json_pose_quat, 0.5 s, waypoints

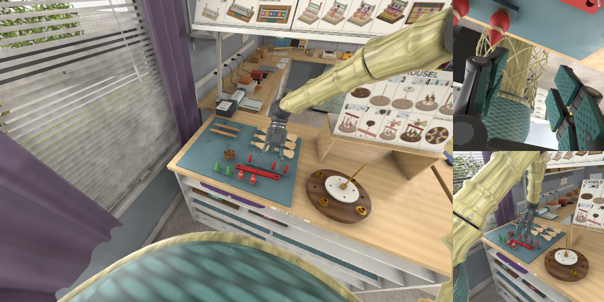R 595 22 134, -67 -8 -74, 11 -99 1, 55. Camera 124 30 660, 64 26 -72, 38 -93 0
{"arm": {"position": [0.595, 0.022, 0.134], "rotation": [0.022, 0.932, 0.050, -0.358], "gripper": 0.055}}

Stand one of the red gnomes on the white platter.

{"arm": {"position": [0.581, 0.074, 0.117], "rotation": [-0.002, 0.941, -0.009, -0.339]}}
